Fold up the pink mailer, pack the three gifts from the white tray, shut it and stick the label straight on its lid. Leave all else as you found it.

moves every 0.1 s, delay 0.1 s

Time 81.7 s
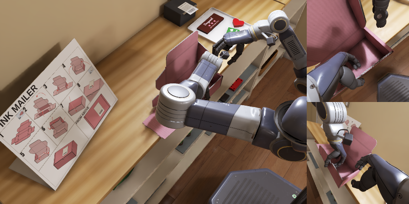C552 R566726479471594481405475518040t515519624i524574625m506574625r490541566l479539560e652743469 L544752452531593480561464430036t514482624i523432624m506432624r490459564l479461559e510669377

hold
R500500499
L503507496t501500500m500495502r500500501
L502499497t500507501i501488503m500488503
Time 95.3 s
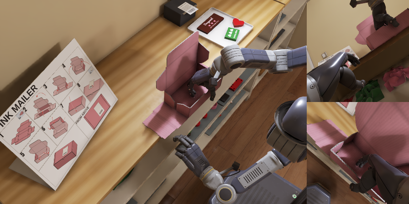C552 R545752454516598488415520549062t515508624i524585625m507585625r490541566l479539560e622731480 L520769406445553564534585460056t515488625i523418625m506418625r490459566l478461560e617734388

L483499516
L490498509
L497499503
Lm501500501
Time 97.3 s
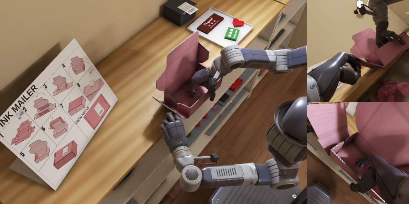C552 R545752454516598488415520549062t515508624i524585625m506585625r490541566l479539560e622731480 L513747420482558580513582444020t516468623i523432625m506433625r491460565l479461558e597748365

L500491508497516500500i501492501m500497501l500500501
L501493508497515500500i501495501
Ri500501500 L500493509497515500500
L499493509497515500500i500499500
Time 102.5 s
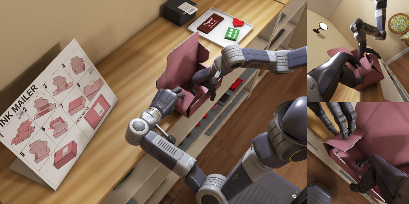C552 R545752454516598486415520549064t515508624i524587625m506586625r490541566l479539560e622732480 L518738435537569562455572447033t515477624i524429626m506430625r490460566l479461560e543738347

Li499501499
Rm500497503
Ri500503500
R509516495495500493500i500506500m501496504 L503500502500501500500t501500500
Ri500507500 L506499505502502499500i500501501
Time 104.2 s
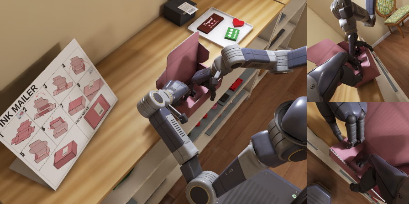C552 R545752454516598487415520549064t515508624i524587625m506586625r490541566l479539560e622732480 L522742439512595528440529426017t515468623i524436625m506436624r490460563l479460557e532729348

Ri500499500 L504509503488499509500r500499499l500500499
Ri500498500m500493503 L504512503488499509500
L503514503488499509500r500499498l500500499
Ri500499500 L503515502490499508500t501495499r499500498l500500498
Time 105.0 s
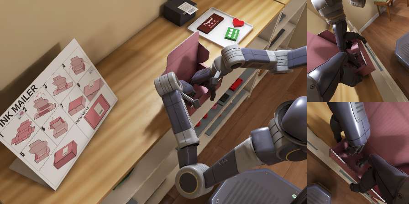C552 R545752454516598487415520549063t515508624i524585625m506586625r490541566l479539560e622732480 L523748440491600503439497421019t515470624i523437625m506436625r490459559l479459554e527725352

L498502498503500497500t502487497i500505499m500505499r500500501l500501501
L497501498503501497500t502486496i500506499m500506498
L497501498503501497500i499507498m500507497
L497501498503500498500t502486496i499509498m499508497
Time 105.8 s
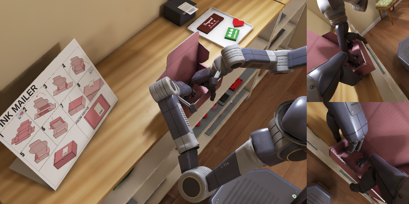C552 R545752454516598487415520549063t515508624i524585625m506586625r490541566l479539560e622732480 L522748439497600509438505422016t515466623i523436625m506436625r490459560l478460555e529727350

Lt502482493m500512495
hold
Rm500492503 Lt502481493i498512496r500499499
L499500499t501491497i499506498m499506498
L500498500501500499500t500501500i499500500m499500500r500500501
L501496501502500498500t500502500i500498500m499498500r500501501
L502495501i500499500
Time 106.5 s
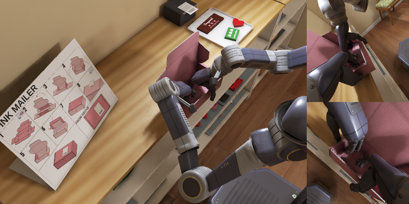C552 R545752454516598487415520549063t515508624i524585625m506586625r490541566l479539560e622732480 L522748440498599510438507422018t516468624i524436625m506435626r490458559l479459554e529727350

Rm500492504 L503495501502500499500
L503496501502500499500
Rm500498504 L502499502500500500500t500497500m500502500
Rm500506503 L501504502496500503500t500496499
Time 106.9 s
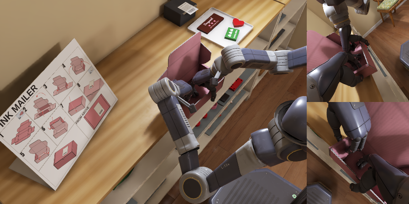C552 R546752453517598486415522548055t515508624i523583624m506573626r490541566l479539560e623732479 L523746440499599513439509422024t515472624i524433626m506433626r490459560l479459554e529727350

Ri501503502m500511502 L501508501493499505500t500494499e492493503
Ri501505502m501514502 L500510501492499505500i500502499m500502499
Ri502507502m501517501 L500507501494500504500t500495499
Ri502509501m501518501 Lt500498500i499501500m501502499r500500502l500501502
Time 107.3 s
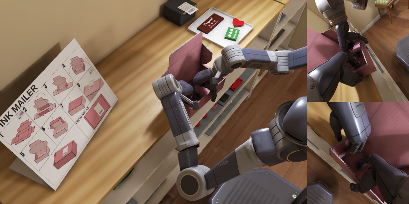C552 R547752453517597485415523548054t515508624i523580625m506574626r490541566l479539560e623732479 L523749440492600503439498421021t515470624i524435625m506434625r490459560l479459554e526724352

Ri502510501m500519501 L499501500501500500500t501487496i499506499m500507498r500501505l500502505
Ri502511501m500519501 L498501499502500498500t503473490i498513496m500513495r500500502l500501502
Ri502512501m500519501 L497500499503500498500t505465484i498517494m499518493r500499498l500499498
Ri502512501m501519501 L497500499503500498500r500500497l501499498
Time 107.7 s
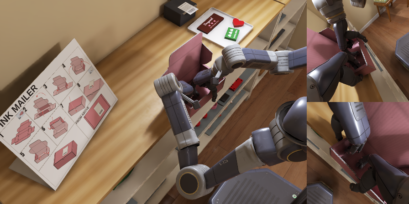C552 R547752453517597485415523548057t515508624i523581625m506580625r490541566l479539560e623732479 L523749440493600504439499421017t515468624i524437625m507435625r490459563l478461557e527725351

Ri503513501m501519501 L497499499503500497500t504467484i497517494m499518492r500500497l501499498
Ri503514501m501519502 L497498499503500497500r500500497l500499498
Rm501518501 Lt504469485i497514495m499515493
Ri503515500 L499498501501500499500t504469485m498512495r500499497l500500498
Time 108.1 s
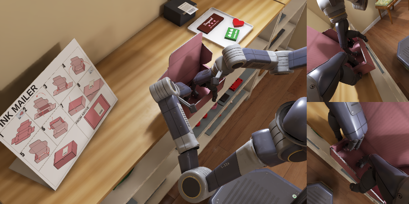C552 R547752453517597485415522549060t515508624i523581626m506584625r490541566l479539560e623732479 L522749439496600509439505421004t516462622i522444623m507442623r490459559l479459553e528727350

Ri503516499 Lm498513495l500499498
Ri503517499m500516502 Li499512495m499513494
Ri503518498 Li499513495m499514493r499499499
Ri504518498m500515502
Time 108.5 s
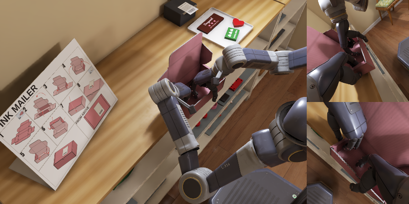C552 R547752452517597485415522549061t515508624i523581626m506587624r490541566l479539560e623732479 L522749439497600509438505421004t515461623i522443624m507442624r490458557l478458551e528727349

Ri504519498
Rm500514503 L500501502497501503500
Ri504517498 L502506503493504506500
L502510502493504506500
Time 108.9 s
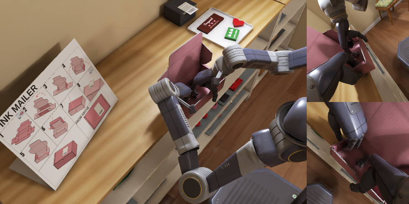C552 R547752452517597486415522549063t515508624i524585626m506587624r490541566l479539560e623732479 L522749439494600506437501422004t515462623i523444624m504442624r490457556l478458551e527725351

Rm500513503 L501514501
L501515501t504469484i498512495m501512494
Rm500512503 L500515501
Ri502510499
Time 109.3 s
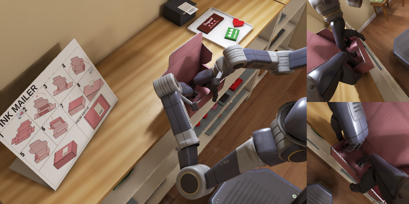C552 R547752452517598486415521549066t515508624i525591625m506587625r490541566l479539560e623732479 L522750439490599504436496424003t514462623i523444624m505443623r490457556l478458551e526724351

Ri502508499m501511503
Ri502505500
Ri501503500 L500515501t504476489i499509496m500509496
Ri501502500 L500516501t503481493i499506498m500506498
Ri501501500 L500517501t503485495i500504499m500504499
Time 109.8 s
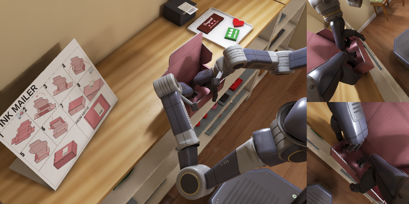C552 R547752452516598486415521549066t515508624i525592625m506586625r490541566l479539560e623732479 L522750439490599504436496424004t514463623i523445623m506444622r490457556l478458551e526725351

Ri500500501m501512503 L500518501t502487496i500502500m500503500
Ri500499501 L500517500t502489496i500501500m500502500
Ri500498501 Lt502490497m500501500
Ri500497500 L500514500497500498500t501495499i500501500r500500501
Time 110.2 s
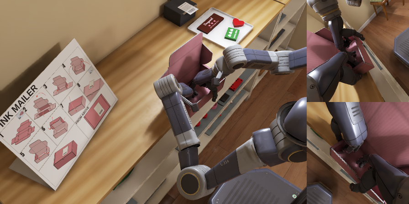C552 R547752453516598486415521549065t515508624i525591625m506585626r490541566l479539560e623732479 L522751439489599504435496424006t514465623i523445624m506444623r490457554l478458551e527725351

Ri499496500 L500511500t500499500i500500499m500500499
Ri499495500 L499508499t500501500i500498500m500498500r500500501
Ri499494501 L499505499t500502499i500497500m500497500
Ri499494501 L499502499t500503499i500495500m500495500
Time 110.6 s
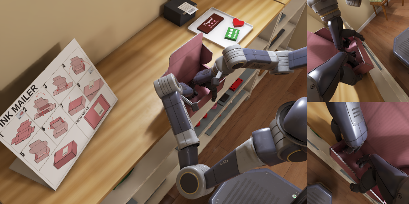C552 R546752453516598486415521549064t515508624i525590625m506584625r490541566l479539560e622732479 L522751439489599503435495424009t514467624i523444624m506443623r490457554l478458551e526725352

Ri499493501m501515502 L499499499t500509500i500490501m500490501r500500503l501501502
Ri498493501m501516502 L499490499t501513501i501486502m500487502r500504506l500501503
Ri498492501 L500478499t501510501i501488502m500489502r500502505l501502505e490488501
Ri498491501m501517502 L502470498r500501507l500501503
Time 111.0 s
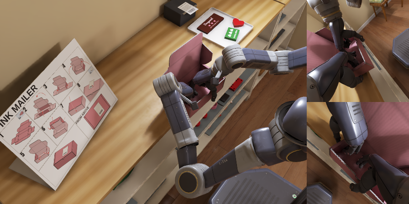C552 R546752453516598486415521549063t515508624i524589625m506583626r490541566l479539560e623732479 L522747439490600502435495424032t514478624i523431625m506431624r490459558l478459553e524722352

Ri498491500m501518501 L501468498i500497500m500497501r500500505l501501505
Ri498490500 L501477499r500500504l501501503
Ri498489500 L501491500l501501503
Rm502519501 L500499500r500500502
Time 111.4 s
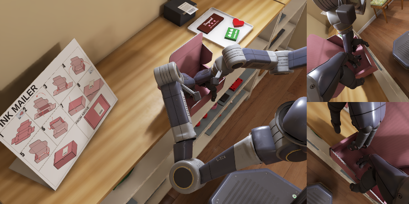C552 R546752453516598485415521549063t515508624i524589625m506583625r490541566l479539560e623732479 L523736438490600502435495424040t515481624i524426625m506426625r490460564l479461559e521718353

Ri498488501m502520501
hold
Ri498487501m502520501
Ri498486500m502520500
Rm502520501
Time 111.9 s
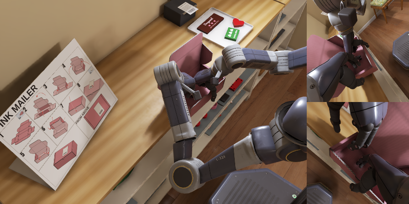C552 R546752453516598485415521549064t515508624i524588625m506585625r490541566l479539560e623732479 L523736438491600502435495424040t515481624i524426625m506426625r490460566l479461560e521718353

Ri498486500 L500501500
hold
Ri501505500
Ri501510500m501516504
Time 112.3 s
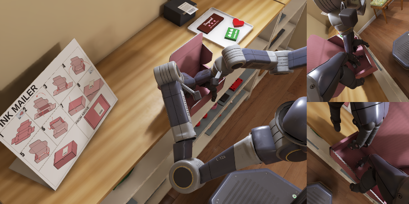C552 R547752453517598486415522549059t515508624i522576625m507588623r490541566l479539560e622732479 L523736438491600502435495424040t515481624i524426625m506426625r490460566l479461560e521718353

Ri501509500 L499500500500499499500
Ri501508500m501515504 L495500497499494494500
Ri501508500m500513504 L490500493498489489500
Ri501508500m500512505 L489499491497487486500
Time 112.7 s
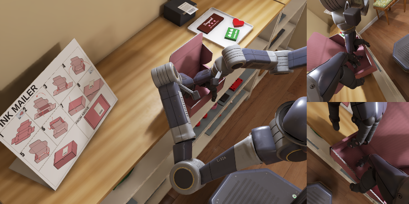C552 R547752453517598486415522549061t515508624i523581625m507588623r490541566l479539560e622732479 L521736436499600500442499419040t515481624i524426625m506426625r490460566l479461560e522719352

Ri501509500m500511505 L489499491497487486500
Ri502509500m500510505 L489499491497488487500
Ri501508500 L490499491498488487500
Ri501508500m500510505 L490499491498487487500
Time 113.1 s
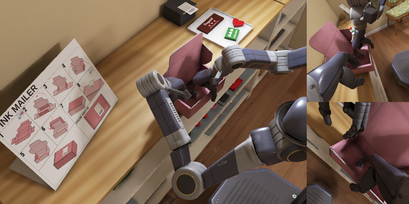C552 R546752453517598486415521548062t515508624i524584625m507587624r490541566l479539560e622732480 L517735432520598498459506409040t515481624i524426625m506426625r490460566l479461560e523721349

Ri501508500m500509505 L490499491497487486500
L490499491497487486500e502501492
Rm500509504 L490498492497487487500
Rm500509504 L490498492497487487500
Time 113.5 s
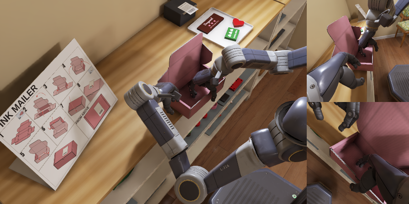C552 R546752453517598486415521548063t515508624i524586625m506586625r490541566l479539560e622732480 L513734428540591500480509402040t515481624i524426625m506426625r490460566l479461560e525722346

L491499493498488487500
L491500494498488487500
L490500495499487487500
Rm500508504 L489500498499487487500
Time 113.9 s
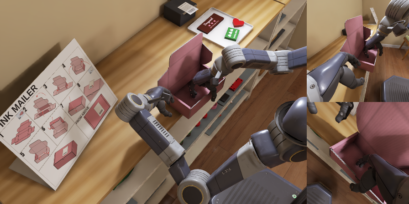C552 R546752453517598486415521548063t515508624i524586625m506586625r490541566l479539560e622732480 L510733425558581507501508400040t515481624i524426625m506426625r490460566l479461560e527724344

L489500501500487487500
L488502505501486487500
Ri501505499 L487504508502486487500
L487504512503487488500
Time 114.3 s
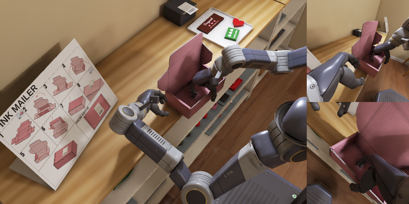C552 R546752453516598486415521548063t515508624i524586625m506586625r490541566l479539560e622732480 L505733427570568522523507403040t515481624i524426625m506426625r490460566l479461560e529727345

L487504515503487489500
Ri500503500m500508504 L487505517504486489500e505506503
Ri500501501 L488505517504486489500
L493504516504485490500
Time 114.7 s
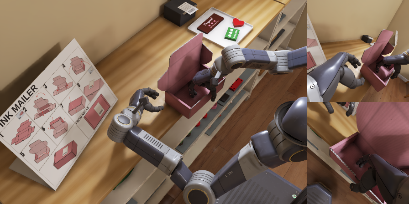C552 R546752453516598486415521548064t515508624i524588625m506586625r490541566l479539560e622732480 L499735434574553540544507410040t515481624i524426625m506426625r490460566l479461560e532729346

L499503516503483492500
Ri500500501 L509502515501482496500
Ri500499500 L517501512500483499500
L522500503501487500500
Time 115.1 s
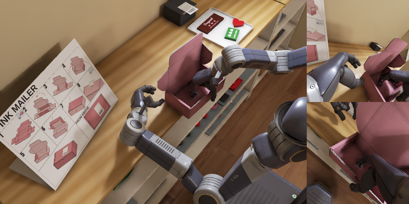C552 R546752453516598486415521548064t515508624i524588626m506585625r490541566l479539560e622732480 L502736441565547560566505425040t515481624i524426625m506426625r490460566l479461560e543738346

Ri500498500 L523499494501492501500
L523499489500497504500
L522498488501501507500
Ri499497501 L520497492502504512500
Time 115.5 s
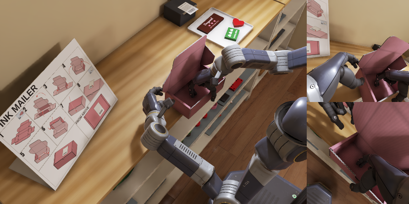C552 R546752453516598486415521548063t515508624i524587625m506585625r490541566l479539560e622732480 L510735437558549565571510430042t515481624i523422626m506426625r490460566l479461560e558745345

L517496497502505517500
Ri499497500m500510503 L514495499502505518500i500505499
L512496501502505518500i500506499
Ri499496500 L511497504502506519500i501506499e506501499
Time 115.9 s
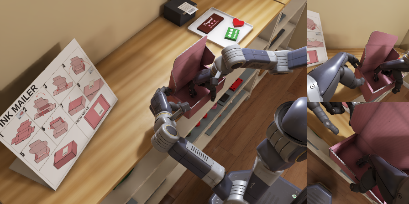C552 R546752453516598486415521548063t515508624i524587625m506585625r490541566l479539560e622732480 L516734436547561564562529427041t515481624i523424625m506426625r490460566l479461560e564747346

Rm501510503 L511496506502506519500
Ri499495500m501511503 L510496507502505518500i501503500
L509497508502505518500
L508498509502505518500
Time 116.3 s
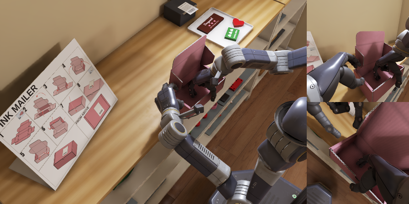C552 R546752453516598486415521548062t515508624i523586625m506585625r490541566l479539560e622732480 L519732438533570563545547424038t515481624i524429625m506426625r490460566l479461560e566747347

L507498510503505518500i501499501
Ri500496501m501511504 L505498512503504518500i501497501
L504499513502504518500
L502500515502504518500i500496500
